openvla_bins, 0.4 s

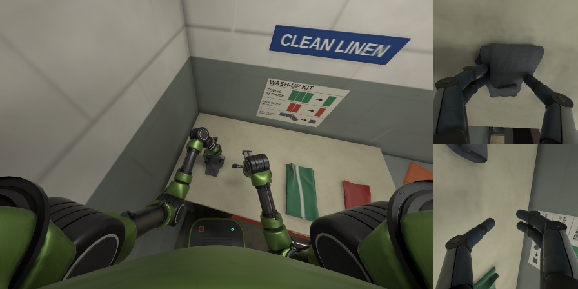R 160 77 808, 0 -30 95, 1 -95 -30, 36, tips 0 -27 145, 12 26 146, -12 26 147. L -17 91 880, 0 54 84, 96 22 -14, 61, tips 0 40 145, 12 -39 147, -12 -39 147. Base. Camera 1707, 0 -53 -84

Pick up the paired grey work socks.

128 128 128 128 128 128 74 128 128 128 128 128 128 128 128 128 128 136 140 128 128 128 126 128 128 128 128 128 128 128 128 128 128 128 128
